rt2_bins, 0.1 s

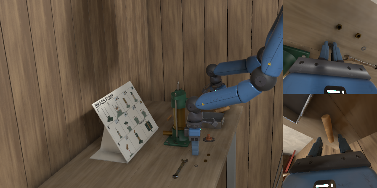R 462 -417 847, -20 -28 -94, 82 -57 0, 52. L 493 142 792, 0 0 -100, -19 98 0, 14. Base. Camera 141 1584 1497, 37 -89 -27, -93 -37 -6

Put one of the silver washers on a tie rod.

0 128 128 128 128 128 128 115 128 128 128 128 128 128 227 128 128 128
